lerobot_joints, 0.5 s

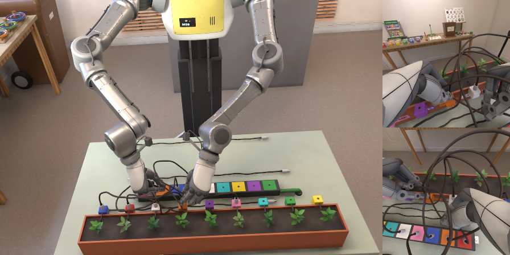R joints 69 41 -86 69 93 -42 64, 759 -158 118, -32 55 -77, 87 -16 -47, 0, tips 18 45 135, 18 56 136, 7 48 68, -11 46 60. L joints 70 16 -87 53 49 -26 87, 825 -81 136, 0 -50 -87, -100 0 0, 0, tips 17 -40 135, 18 -58 136, 7 -47 75, -11 -45 66. Torso joints 802. Base. Camera 1483 -14 995, -76 -3 -65, 1 100 -6
{"right_j1.pos": 69.2, "right_j2.pos": 41.2, "right_j3.pos": -85.9, "right_j4.pos": 68.6, "right_j5.pos": 93.4, "right_j6.pos": -41.8, "right_j7.pos": 64.0, "right_grip.pos": 0, "right_thumb_x.pos": 17.6, "right_thumb_y.pos": 45.5, "right_thumb_z.pos": 135.0, "right_index_x.pos": 17.7, "right_index_y.pos": 56.4, "right_index_z.pos": 135.9, "right_middle_x.pos": 6.8, "right_middle_y.pos": 48.4, "right_middle_z.pos": 67.7, "right_ring_x.pos": -10.7, "right_ring_y.pos": 46.4, "right_ring_z.pos": 60.1, "left_j1.pos": 70.1, "left_j2.pos": 15.7, "left_j3.pos": -87.0, "left_j4.pos": 52.9, "left_j5.pos": 49.4, "left_j6.pos": -25.6, "left_j7.pos": 87.0, "left_grip.pos": 0, "left_thumb_x.pos": 16.7, "left_thumb_y.pos": -39.7, "left_thumb_z.pos": 135.0, "left_index_x.pos": 17.5, "left_index_y.pos": -57.8, "left_index_z.pos": 136.2, "left_middle_x.pos": 6.8, "left_middle_y.pos": -47.3, "left_middle_z.pos": 74.9, "left_ring_x.pos": -11.1, "left_ring_y.pos": -44.8, "left_ring_z.pos": 66.3, "t1.pos": 802.2, "forward.pos": 0.0, "left.pos": 0.0, "turn_left.pos": 0.0}

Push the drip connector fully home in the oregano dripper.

{"right_j1.pos": 68.7, "right_j2.pos": 43.3, "right_j3.pos": -84.8, "right_j4.pos": 69.3, "right_j5.pos": 94.4, "right_j6.pos": -42.6, "right_j7.pos": 61.9, "right_grip.pos": 1, "right_thumb_x.pos": 21.2, "right_thumb_y.pos": 73.3, "right_thumb_z.pos": 122.8, "right_index_x.pos": 23.7, "right_index_y.pos": 28.4, "right_index_z.pos": 122.5, "right_middle_x.pos": 6.8, "right_middle_y.pos": 48.4, "right_middle_z.pos": 67.6, "right_ring_x.pos": -10.7, "right_ring_y.pos": 46.0, "right_ring_z.pos": 60.2, "left_j1.pos": 70.1, "left_j2.pos": 15.5, "left_j3.pos": -87.1, "left_j4.pos": 52.6, "left_j5.pos": 49.6, "left_j6.pos": -25.5, "left_j7.pos": 86.9, "left_grip.pos": 0, "left_thumb_x.pos": 17.6, "left_thumb_y.pos": -51.5, "left_thumb_z.pos": 131.3, "left_index_x.pos": 19.2, "left_index_y.pos": -46.5, "left_index_z.pos": 132.2, "left_middle_x.pos": 6.9, "left_middle_y.pos": -47.3, "left_middle_z.pos": 74.1, "left_ring_x.pos": -11.1, "left_ring_y.pos": -44.8, "left_ring_z.pos": 66.4, "t1.pos": 802.1, "forward.pos": 0.1, "left.pos": 0.1, "turn_left.pos": 0.0}
